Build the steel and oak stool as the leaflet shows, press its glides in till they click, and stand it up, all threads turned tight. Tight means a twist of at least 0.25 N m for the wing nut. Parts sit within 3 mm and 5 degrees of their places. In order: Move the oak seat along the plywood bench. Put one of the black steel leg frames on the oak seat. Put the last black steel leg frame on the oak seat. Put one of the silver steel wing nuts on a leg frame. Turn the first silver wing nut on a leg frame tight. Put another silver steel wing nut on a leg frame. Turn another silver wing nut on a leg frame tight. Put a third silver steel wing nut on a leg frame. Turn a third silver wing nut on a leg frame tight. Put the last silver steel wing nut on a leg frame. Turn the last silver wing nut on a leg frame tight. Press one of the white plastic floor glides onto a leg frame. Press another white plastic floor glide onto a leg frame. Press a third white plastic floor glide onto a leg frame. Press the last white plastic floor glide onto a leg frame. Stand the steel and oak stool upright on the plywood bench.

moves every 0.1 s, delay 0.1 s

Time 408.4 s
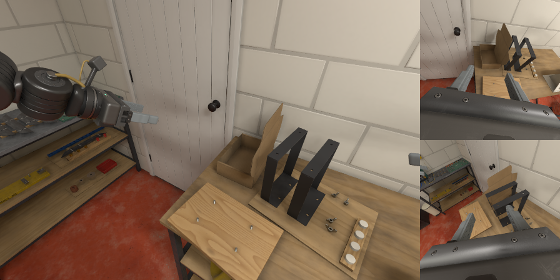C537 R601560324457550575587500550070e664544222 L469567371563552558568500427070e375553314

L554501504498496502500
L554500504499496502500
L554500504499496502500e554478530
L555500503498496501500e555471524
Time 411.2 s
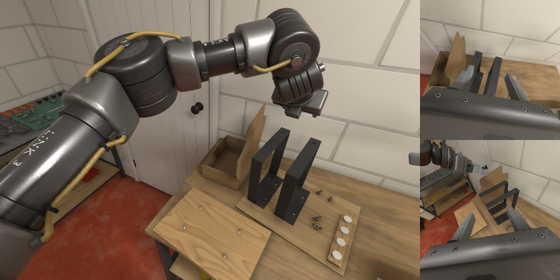C537 R601559324457550575587500550070e664544221 L567568379542564564583500445070e479526331

B513500477
L495496495
R493495494 L492495495
hold
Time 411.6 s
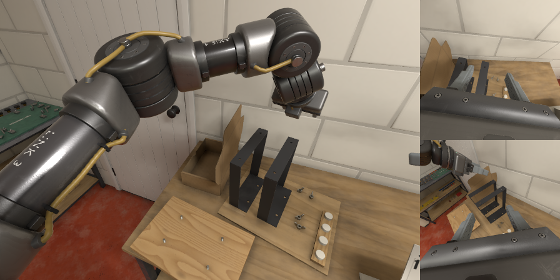C537 R601560324456550575587500550070e663544222 L566568379542565564583500445070e476526329

hold
hold
hold
hold
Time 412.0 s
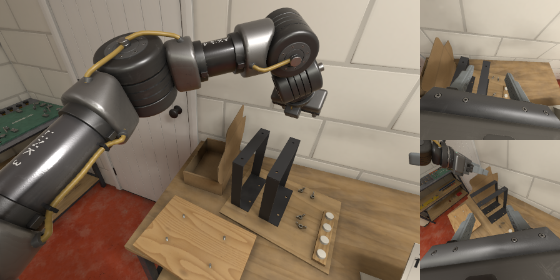C537 R601559324457550575587500550070e663544222 L566568379542564564583500445070e476526329

hold
hold
R498500500
R501501501 L501504501
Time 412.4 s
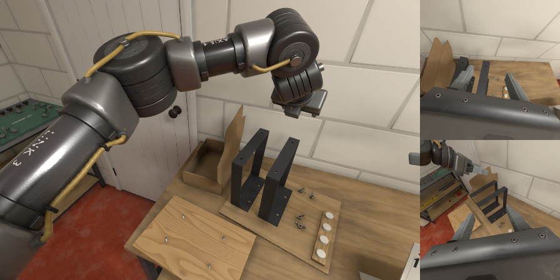C537 R601559324457550575587500550070e664544223 L566568379542564564583500445070e477526330

L501515501
L500528501
L499540501
L498548501
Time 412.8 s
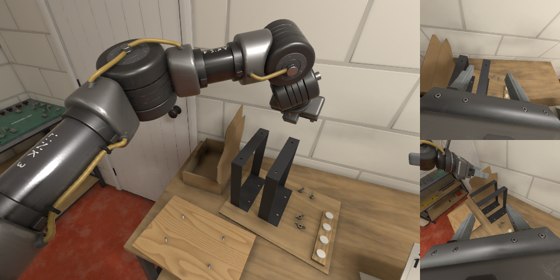C537 R601559324457550575587500550070e663544223 L566576379542564564583500445070e475533332

L500553503
L503550506
L504539505
L503525503
